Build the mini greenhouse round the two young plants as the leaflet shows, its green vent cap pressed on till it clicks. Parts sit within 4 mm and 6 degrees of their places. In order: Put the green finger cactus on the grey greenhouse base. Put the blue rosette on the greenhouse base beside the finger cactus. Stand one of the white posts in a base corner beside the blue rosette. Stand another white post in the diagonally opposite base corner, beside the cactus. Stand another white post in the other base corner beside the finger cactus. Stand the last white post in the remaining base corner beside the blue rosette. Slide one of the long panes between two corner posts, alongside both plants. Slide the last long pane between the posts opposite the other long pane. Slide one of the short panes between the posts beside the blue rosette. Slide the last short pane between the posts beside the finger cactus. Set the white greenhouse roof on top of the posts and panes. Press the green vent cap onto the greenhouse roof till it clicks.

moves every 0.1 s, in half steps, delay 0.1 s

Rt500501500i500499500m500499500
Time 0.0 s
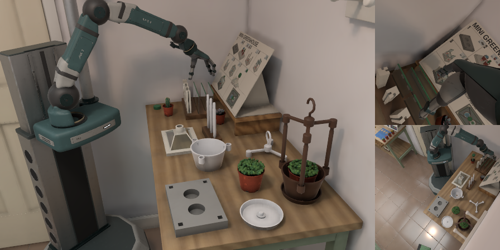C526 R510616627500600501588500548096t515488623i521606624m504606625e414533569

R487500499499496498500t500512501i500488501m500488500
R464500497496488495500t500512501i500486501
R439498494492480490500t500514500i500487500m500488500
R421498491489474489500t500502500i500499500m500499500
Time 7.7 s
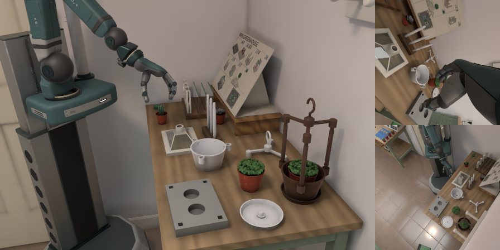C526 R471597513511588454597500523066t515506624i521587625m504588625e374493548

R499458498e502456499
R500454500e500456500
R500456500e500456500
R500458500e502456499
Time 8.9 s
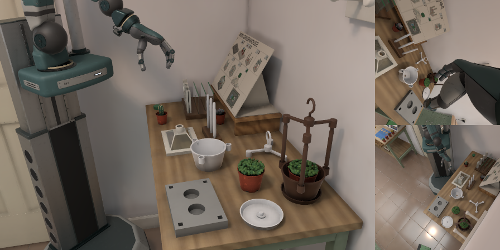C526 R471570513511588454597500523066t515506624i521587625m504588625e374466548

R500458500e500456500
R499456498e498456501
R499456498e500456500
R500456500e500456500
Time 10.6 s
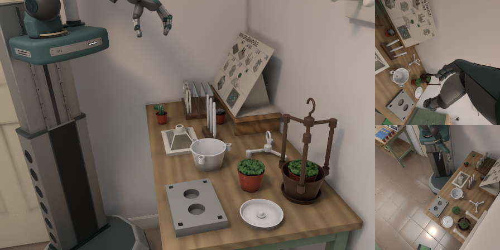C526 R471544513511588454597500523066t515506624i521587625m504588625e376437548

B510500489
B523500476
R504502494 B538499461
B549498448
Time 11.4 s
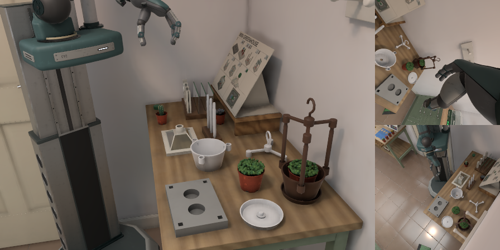C526 R478544474502588453600500503066t515506624i521587625m504588625e392437527

B560497440
B551497447
B540498458
B527499472
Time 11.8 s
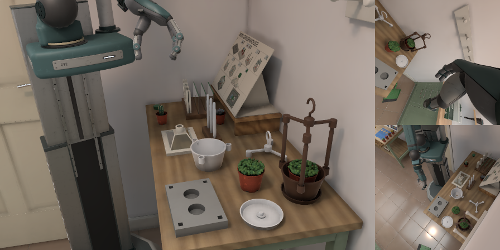C526 R479544433492588454599500484066t515506624i521587626m504588625e405437501

R497498506 B513499489
R500498506 B503499501
B499499514
B499499526
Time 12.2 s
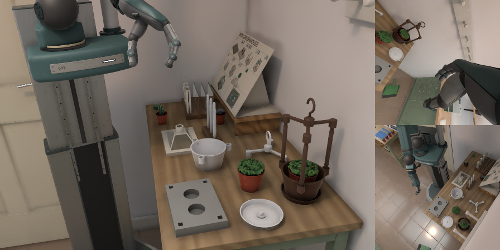C526 R479544426491588454598500481066t515506624i521587625m504588625e406437498

R500500500 B500499539
B501499549
R501500501 B501499559
B500499567
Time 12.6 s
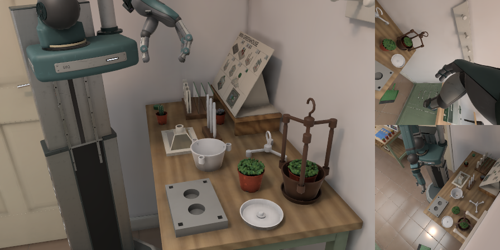C526 R487544435496588453600500491066t515506624i521587625m504588625e407437499

B500499574
B500499579
B500499582
R501500502 B500499583
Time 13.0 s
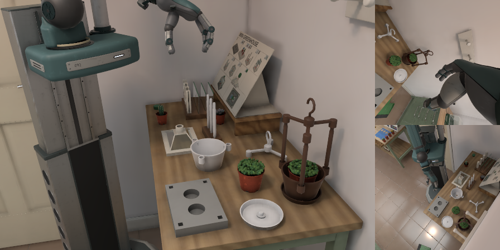C526 R500544455506588453599500512066t515506624i521587626m504588625e410437500

B500499581
B500499579
B501499574
B501499568
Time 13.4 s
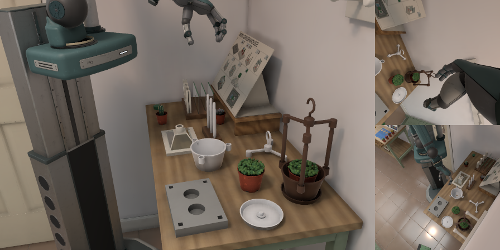C526 R511544480516588456594500534066t515506624i521587625m504588625e412437503

B501499560
R500500498 B500499551
B501499539
B501499528
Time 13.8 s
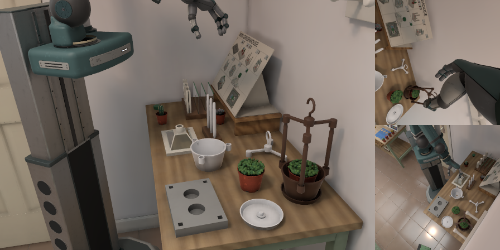C526 R515544502524588460586500552066t515506624i521587625m504588625e414437506

B501499516
R502500498
hold
hold
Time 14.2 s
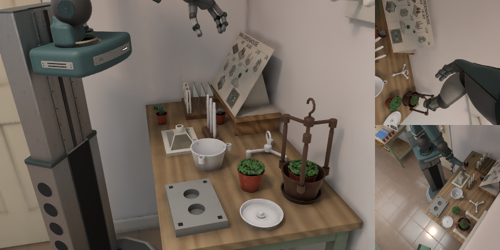C526 R515544507526588461583500555066t515506624i521587625m504588625e414437506

hold
hold
hold
B499500500
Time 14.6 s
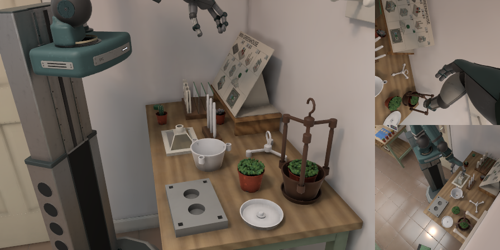C526 R515544506526588461583500555066t515506624i521587625m504588625e414437506

B494500499
B482500498
B468500494
B455501487
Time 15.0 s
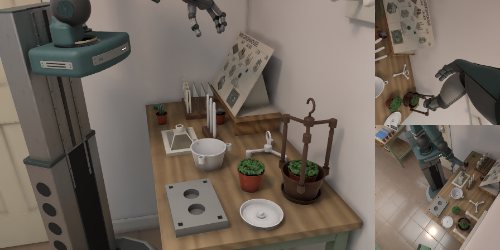C526 R512545509526588461583500556066t515506624i521587625m504588625e408437509

B445502483
B438502483
B435502486
B435502487
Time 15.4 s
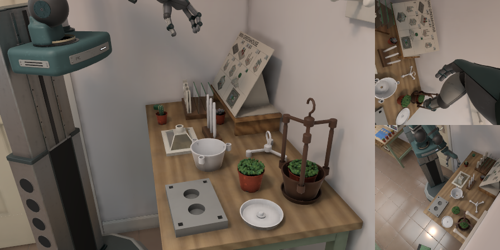C526 R493544513526588461584500554066t515506624i521587625m504588625e391437515

B439503488
B445503490
B455502494
B467502498
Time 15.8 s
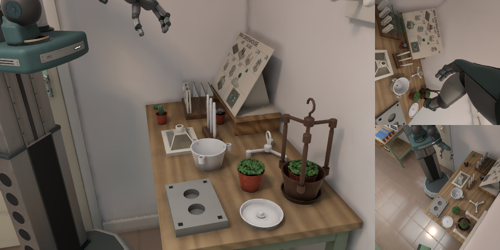C526 R468544519525588460586500552066t515506624i521587626m504588625e367437523

B481502499
hold
hold
hold
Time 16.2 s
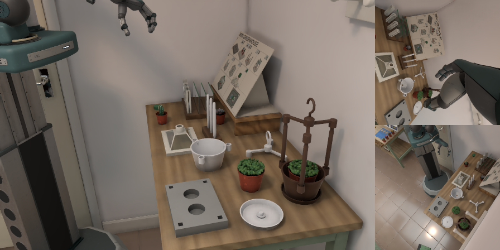C526 R459544522524588459586500551066t515506624i521587625m504588625e358437527

hold
hold
hold
hold
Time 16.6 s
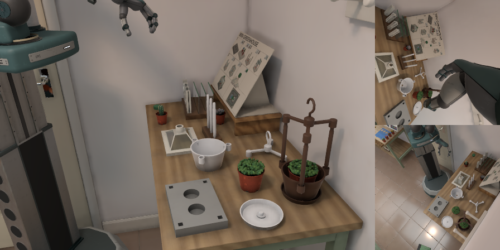C526 R460544522524588460586500551066t515506624i521587625m504588625e359437527

R511526509500496500500 B500500500
R518552519498492498500
R528578528498490498500
R535594533498488498500
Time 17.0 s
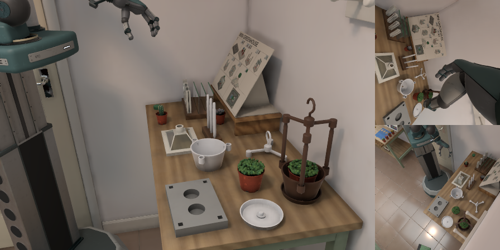C526 R462549524526588460585500553066t515506624i521587625m504588625e365437527

R537602539498486496500
R537602539498486496500
R535602539498488496500
R535604541498488496500
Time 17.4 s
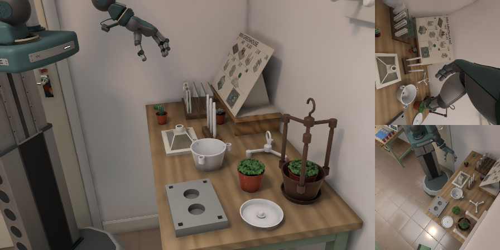C526 R470572532531586460579500561066t515506624i521587625m504588625e398447530

R534600547498486496500
R530594556496484496500
R524582572496480496500
R515568589498476496500
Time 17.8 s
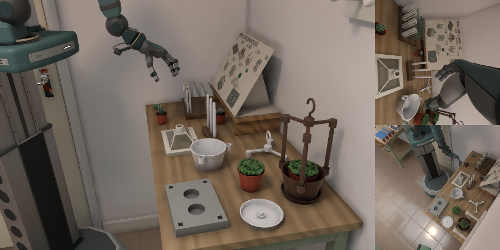C526 R477590540536585461574500568066t515506624i521587625m504588625e414458535

R502544604498472496500
R493526613498470496500
R485512618498470496500
R479512616500470496500
